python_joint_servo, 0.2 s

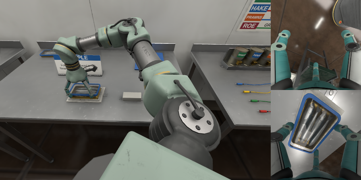R joints 103 51 -115 86 -107 90 69, 536 -365 50, -1 1 -100, -44 90 1, 116, tips 0 -72 146, 53 33 147, -54 33 147. L joints 109 23 68 111 27 120 91, 164 587 232, 0 0 -100, 0 -100 0, 142, tips 0 82 147, 71 -41 147, -71 -41 147. Torso joints 344. Base. Head -62 44. Camera 64 -72 522, 34 -64 -69, -88 -47 0
right.servo_j([1.799, 0.893, -2.013, 1.498, -1.863, 1.573, 1.206])
right.gripper.move(0.116)
right.move_thumb(0.000, -0.072, 0.146)
right.move_index(0.053, 0.033, 0.147)
right.move_middle(-0.054, 0.033, 0.147)
left.servo_j([1.898, 0.398, 1.179, 1.930, 0.478, 2.100, 1.584])
left.gripper.move(0.142)
left.move_thumb(0.000, 0.082, 0.147)
left.move_index(0.071, -0.041, 0.147)
left.move_middle(-0.071, -0.041, 0.147)
torso.move(0.344)
base.move(0.000, 0.000, 0.000)
head.move(-1.082, 0.767)

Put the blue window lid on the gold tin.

right.servo_j([1.787, 0.889, -2.013, 1.486, -1.857, 1.571, 1.196])
right.gripper.move(0.100)
right.move_thumb(0.000, -0.066, 0.147)
right.move_index(0.049, 0.029, 0.148)
right.move_middle(-0.051, 0.029, 0.148)
head.move(-1.081, 0.767)
